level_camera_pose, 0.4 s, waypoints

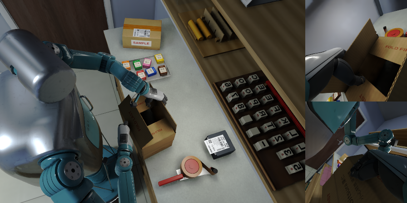R -99 971 400, -1 77 64, -1 -64 77, 0, tips 15 41 124, 21 51 126, 4 49 125. L 51 930 505, 1 100 0, -99 1 -11, 46, tips 15 -18 124, 21 -83 125, 4 -76 126. Base. Camera 1161, 4 87 49, 100 -4 0
R475743350499577564499436577000t500500500i500500500m500500500 L513732376501600500401501489046t500500500i500500500m500500500 B500500500

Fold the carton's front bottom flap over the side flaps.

R476743350500577564499436577000t500503499i500498500m500501500 L514732376501600500401501490000t504461487i500533493m501516495
